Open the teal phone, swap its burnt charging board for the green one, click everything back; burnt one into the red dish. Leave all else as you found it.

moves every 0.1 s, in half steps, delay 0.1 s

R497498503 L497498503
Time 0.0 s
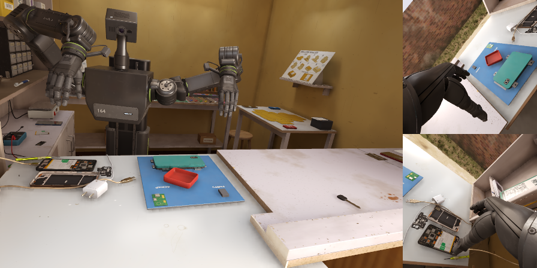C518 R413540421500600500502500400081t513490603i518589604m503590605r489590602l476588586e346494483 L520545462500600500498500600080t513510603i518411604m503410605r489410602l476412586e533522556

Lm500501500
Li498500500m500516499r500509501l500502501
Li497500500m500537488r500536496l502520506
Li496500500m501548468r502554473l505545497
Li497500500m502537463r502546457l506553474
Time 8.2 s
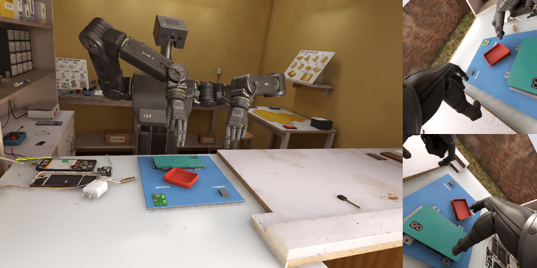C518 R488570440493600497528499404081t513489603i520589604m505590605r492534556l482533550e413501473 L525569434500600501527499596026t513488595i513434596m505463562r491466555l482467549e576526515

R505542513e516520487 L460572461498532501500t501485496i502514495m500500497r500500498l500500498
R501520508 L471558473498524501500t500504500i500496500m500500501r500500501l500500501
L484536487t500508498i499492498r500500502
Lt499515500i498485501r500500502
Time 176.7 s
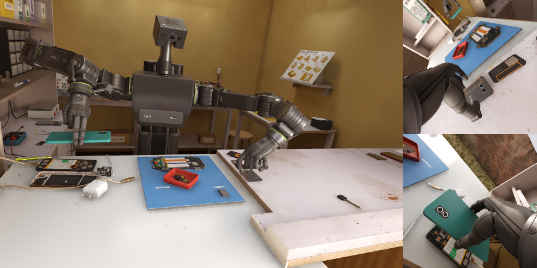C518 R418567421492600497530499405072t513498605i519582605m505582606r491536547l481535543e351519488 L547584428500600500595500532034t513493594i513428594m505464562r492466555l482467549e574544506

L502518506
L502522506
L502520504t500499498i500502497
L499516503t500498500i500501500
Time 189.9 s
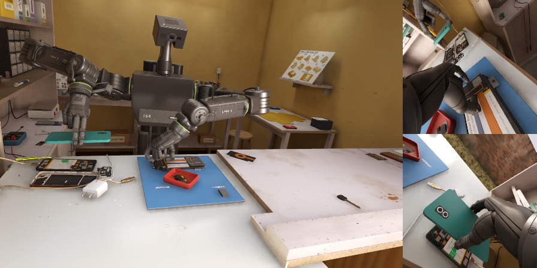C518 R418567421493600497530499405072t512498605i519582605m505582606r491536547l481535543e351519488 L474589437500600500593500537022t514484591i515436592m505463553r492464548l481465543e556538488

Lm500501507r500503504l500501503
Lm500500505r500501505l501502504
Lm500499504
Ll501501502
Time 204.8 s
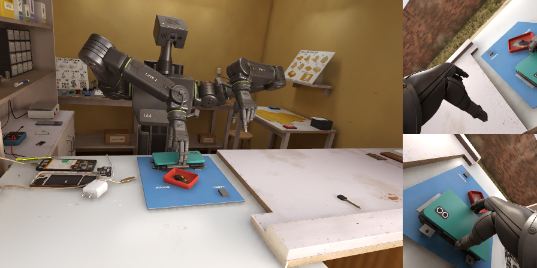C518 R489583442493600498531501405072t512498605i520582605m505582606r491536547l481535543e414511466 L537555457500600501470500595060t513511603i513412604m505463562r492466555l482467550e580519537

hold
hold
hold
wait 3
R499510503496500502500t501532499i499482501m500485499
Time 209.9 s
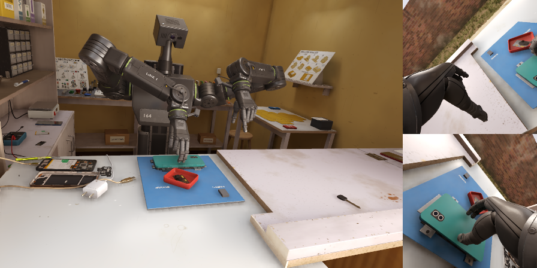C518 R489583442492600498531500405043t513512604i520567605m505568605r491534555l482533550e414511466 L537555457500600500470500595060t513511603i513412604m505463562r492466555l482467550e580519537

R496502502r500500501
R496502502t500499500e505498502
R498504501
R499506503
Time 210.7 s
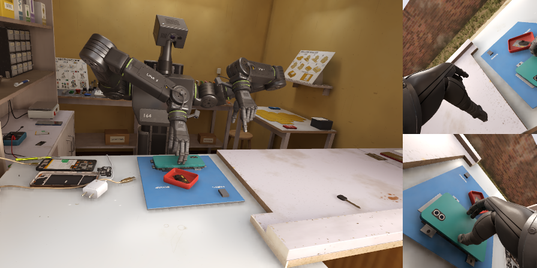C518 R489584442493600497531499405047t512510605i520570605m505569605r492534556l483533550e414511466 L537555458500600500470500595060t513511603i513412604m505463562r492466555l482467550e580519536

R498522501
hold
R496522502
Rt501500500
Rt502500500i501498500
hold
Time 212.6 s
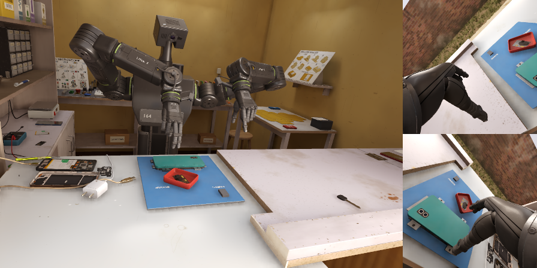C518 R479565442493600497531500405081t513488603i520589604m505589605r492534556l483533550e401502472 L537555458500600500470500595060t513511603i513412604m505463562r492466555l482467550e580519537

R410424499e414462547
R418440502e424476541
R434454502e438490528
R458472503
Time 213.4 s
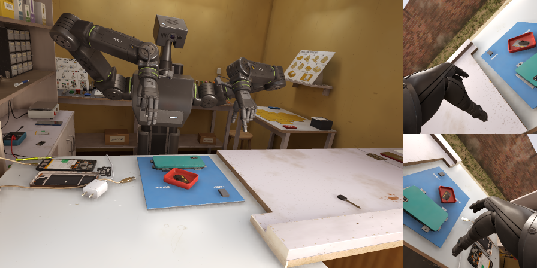C518 R463553442492600498531500405081t513489603i520589604m505589605r492534556l483533550e385497480 L537555457500600501470499595060t513511603i513412604m505463562r492466555l482467550e580519537

hold
hold
hold
hold
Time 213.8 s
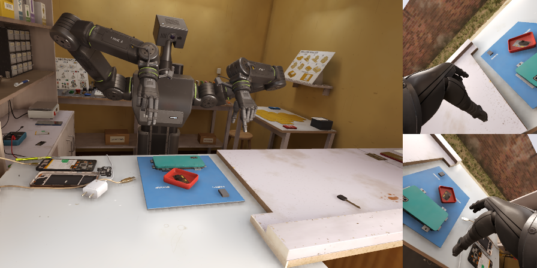C518 R463553442492600498531500405081t512489603i520589604m505589605r492534556l483533550e385497480 L537555457500600500470500595060t513511603i513412604m505463562r492466555l482467550e580519537

hold
hold
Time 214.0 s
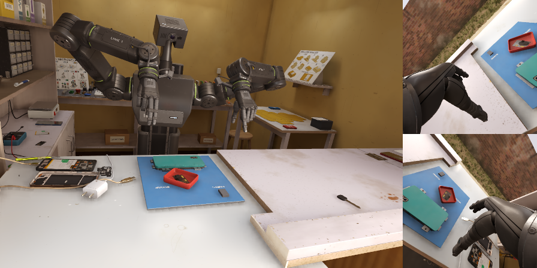C518 R463553442492600498531500405081t512489603i520589604m505589605r492534556l483533550e385497480 L537555457500600500470500595060t513511603i513412604m505463562r492466555l482467550e580519537

hold
hold
hold
hold
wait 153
done
